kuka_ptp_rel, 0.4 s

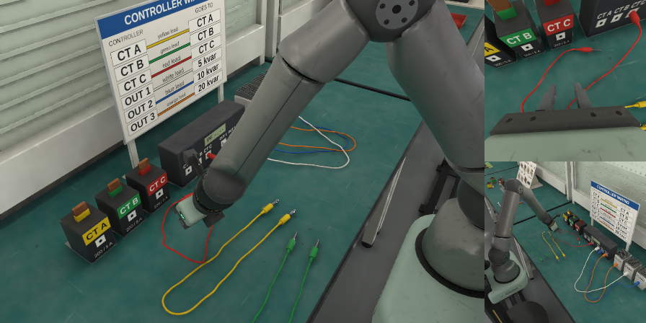R joints -29 34 -1 119 92 -21 125, 548 179 78, 54 -14 -83, -25 -97 0, 36. Torso joints 504. Base. Camera 139 584 684, 44 -65 -62, -83 -56 0

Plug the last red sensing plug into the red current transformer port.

PTP_REL {A1 6.34, A2 5.25, A3 2.76, A4 -12.52, A5 23.72, A6 -12.86, A7 -7.81}
